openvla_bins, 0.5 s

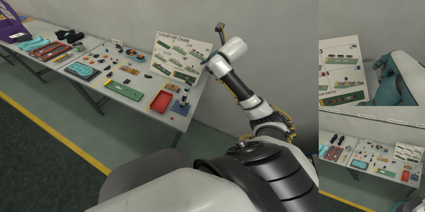R 277 -260 601, -35 1 94, 83 -45 32, 51, tips 15 2 124, 15 92 126, 6 44 74, -10 40 66, -21 39 59. Base. Camera 601, 1 -57 -82

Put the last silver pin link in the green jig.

128 128 128 128 128 128 136 128 128 128 128 128 128 128 128 128 128 128 128 128 128 128 122 112 131
